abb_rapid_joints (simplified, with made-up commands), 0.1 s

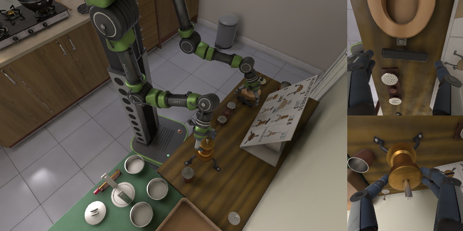R joints 1 -3 115 -38 -107 -82, 468 -285 1057, 25 4 -97, 28 96 11, 63, tips 0 -41 145, 12 38 146, -12 41 146. L joints -2 10 78 15 -51 157, 593 177 933, 0 0 -100, 94 -35 0, 126, tips 0 74 145, 12 -73 147, -12 -73 147. Torso joints 823. Base. Camera 516 -705 1901, -25 50 -83, 91 41 -3
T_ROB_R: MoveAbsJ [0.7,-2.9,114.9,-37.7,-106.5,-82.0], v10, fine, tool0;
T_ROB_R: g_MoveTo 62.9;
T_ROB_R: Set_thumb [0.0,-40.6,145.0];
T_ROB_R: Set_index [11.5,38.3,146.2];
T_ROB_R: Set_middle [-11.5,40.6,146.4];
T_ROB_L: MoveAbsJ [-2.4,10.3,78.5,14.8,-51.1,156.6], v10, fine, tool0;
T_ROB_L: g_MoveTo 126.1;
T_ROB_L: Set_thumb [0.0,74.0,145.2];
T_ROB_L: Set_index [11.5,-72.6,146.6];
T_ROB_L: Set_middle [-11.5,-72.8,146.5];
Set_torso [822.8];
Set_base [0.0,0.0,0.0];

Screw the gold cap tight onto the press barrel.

T_ROB_R: MoveAbsJ [-0.1,-1.3,113.3,-39.1,-111.6,-75.6], v80, fine, tool0;
T_ROB_R: g_MoveTo 64.3;
T_ROB_R: Set_thumb [0.0,-40.9,144.9];
T_ROB_R: Set_index [11.5,39.6,146.4];
T_ROB_R: Set_middle [-11.5,41.6,146.4];
T_ROB_L: Set_thumb [0.0,73.9,145.2];
T_ROB_L: Set_index [11.5,-72.4,146.9];
T_ROB_L: Set_middle [-11.5,-72.3,146.4];
Set_base [0.0,0.1,0.0];
